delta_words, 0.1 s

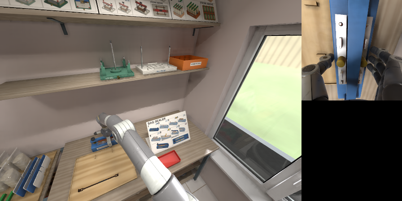R -396 836 627, -3 100 4, -39 -5 92, 103, tips 0 -64 176, 30 63 178, 0 62 178, -30 63 178. Base. Camera 885, 0 53 85, 100 0 0

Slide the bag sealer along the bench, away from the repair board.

R right 1 down 1 close 19t500512500i500488500m500488500r500489500 B500500500
